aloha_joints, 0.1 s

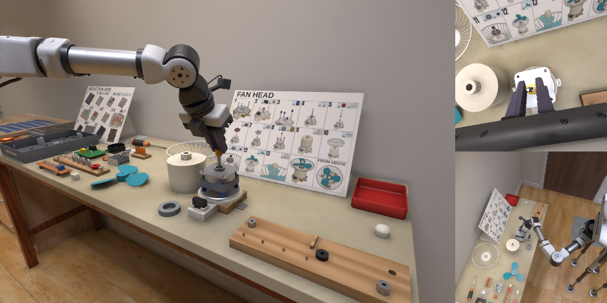R joints -60 96 93 115 111 68 -61, 799 23 954, 50 0 -86, 0 -100 0, 16. Torso joints 657. Base. Camera 314 -320 1140, 79 52 -32, 54 -84 -3
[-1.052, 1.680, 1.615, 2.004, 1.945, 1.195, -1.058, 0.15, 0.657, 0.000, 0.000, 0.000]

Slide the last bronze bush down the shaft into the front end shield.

[-1.045, 1.664, 1.644, 2.004, 1.981, 1.187, -1.072, 0.00, 0.657, 0.000, 0.000, 0.000]
